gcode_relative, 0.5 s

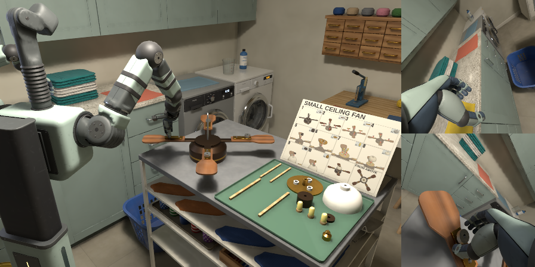R 489 -255 121, 0 0 -100, 83 55 0, 43, tips 12 12 104, 17 67 105, 3 68 105, -11 68 102. L 426 331 282, 0 0 -100, -99 -17 0, 48, tips 13 -9 104, 17 -70 106, 4 -70 105, -10 -71 103. Base. Camera -704 -768 712, 87 26 -42, 28 -96 -1

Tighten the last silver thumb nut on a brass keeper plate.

T1 G91 G1 X-0.3 Y0.0 Z-1.0 A0.0 B-0.1 C56.8 S33.8
T1 M100 (thumb) -0.1 6.0 0.0
T1 M100 (index) 0.0 -5.1 0.0
T1 M100 (middle) 0.0 -5.0 0.0
T1 M100 (ring) 0.0 -5.2 0.0
T2 G91 G1 X0.2 Y-0.1 Z0.0 A0.0 B0.0 C0.0 S48.2
